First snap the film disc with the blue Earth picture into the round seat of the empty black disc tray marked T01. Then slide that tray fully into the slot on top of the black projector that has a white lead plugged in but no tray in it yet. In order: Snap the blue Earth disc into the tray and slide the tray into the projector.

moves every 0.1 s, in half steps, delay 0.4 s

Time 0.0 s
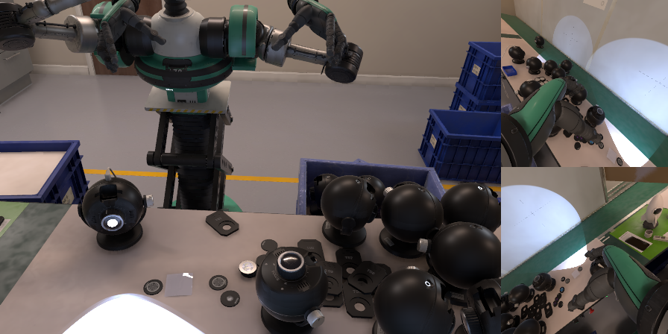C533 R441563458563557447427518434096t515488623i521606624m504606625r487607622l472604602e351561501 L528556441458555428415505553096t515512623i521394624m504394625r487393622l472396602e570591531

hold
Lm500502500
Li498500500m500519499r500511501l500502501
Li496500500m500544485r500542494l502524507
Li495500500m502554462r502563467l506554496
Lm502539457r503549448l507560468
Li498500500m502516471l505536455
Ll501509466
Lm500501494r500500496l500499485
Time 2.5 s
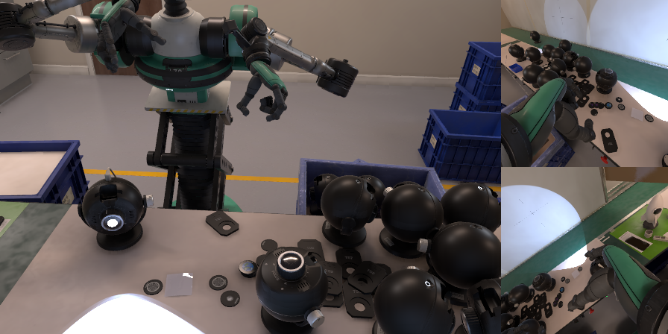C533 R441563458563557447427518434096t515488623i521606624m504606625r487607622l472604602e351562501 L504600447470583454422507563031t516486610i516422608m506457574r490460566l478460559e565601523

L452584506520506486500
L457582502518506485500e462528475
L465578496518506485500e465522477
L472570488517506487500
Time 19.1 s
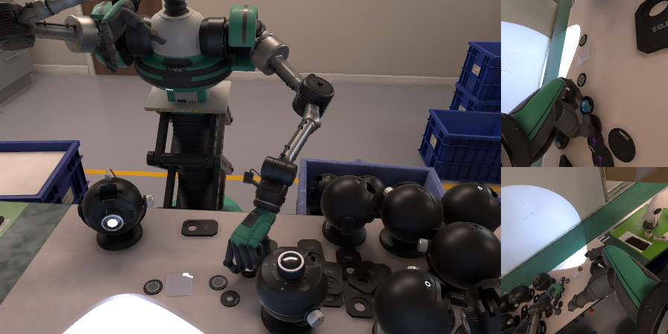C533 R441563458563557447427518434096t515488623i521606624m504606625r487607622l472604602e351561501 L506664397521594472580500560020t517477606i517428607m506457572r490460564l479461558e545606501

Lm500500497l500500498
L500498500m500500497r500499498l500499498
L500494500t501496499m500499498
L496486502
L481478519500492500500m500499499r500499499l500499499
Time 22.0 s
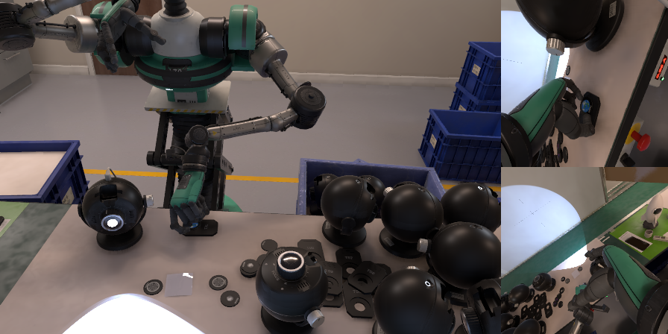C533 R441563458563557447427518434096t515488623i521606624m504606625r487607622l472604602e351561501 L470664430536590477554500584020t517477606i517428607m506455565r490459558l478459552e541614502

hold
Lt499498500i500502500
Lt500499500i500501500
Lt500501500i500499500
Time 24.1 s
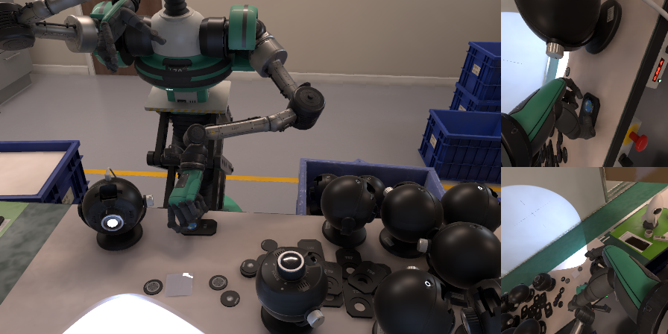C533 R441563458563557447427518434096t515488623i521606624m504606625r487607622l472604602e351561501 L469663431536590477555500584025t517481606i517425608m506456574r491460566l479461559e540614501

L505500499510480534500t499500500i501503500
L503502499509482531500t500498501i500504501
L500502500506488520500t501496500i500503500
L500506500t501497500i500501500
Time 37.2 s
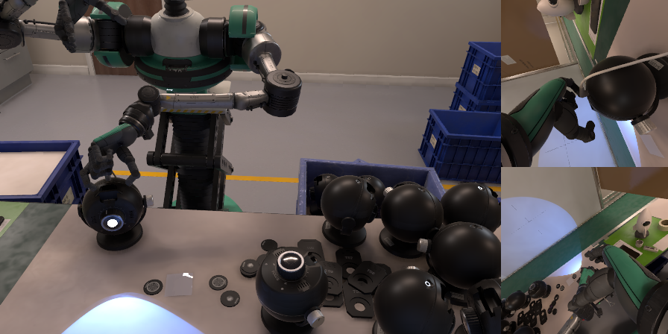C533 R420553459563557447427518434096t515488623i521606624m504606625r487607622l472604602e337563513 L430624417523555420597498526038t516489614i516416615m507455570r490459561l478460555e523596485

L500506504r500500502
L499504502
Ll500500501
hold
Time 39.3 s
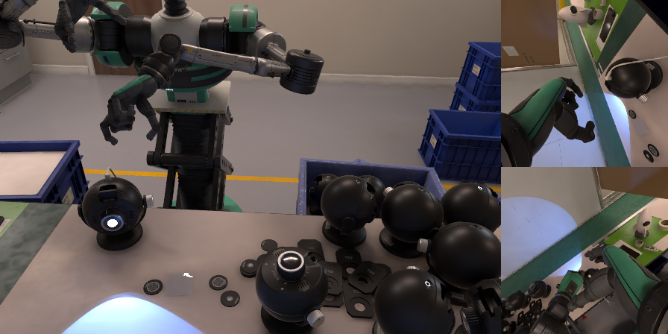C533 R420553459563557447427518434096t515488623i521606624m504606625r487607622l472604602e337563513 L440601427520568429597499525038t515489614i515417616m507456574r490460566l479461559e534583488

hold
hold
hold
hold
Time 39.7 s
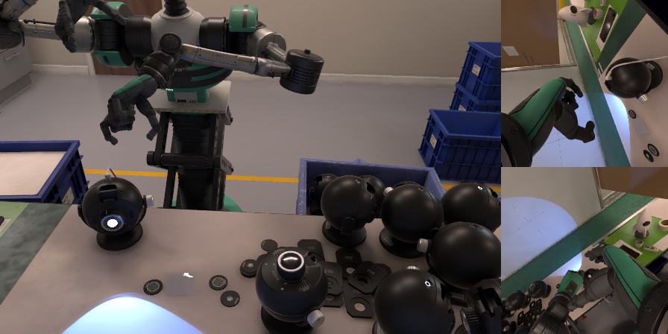C533 R421553459563557447427518434096t515488623i521606624m504606625r487607622l472604602e337563513 L440601427520568429597499525038t515489614i515417616m507456574r490460566l479461559e534583488

hold
hold
hold
hold
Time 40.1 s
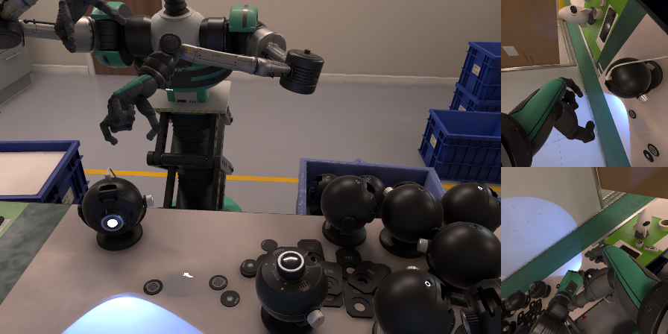C533 R421553459563557447427518434096t515488623i521606624m504606625r487607622l472604602e337563513 L440601427520568429597499525038t515489614i515417616m507456574r490460566l479461559e534583488

done
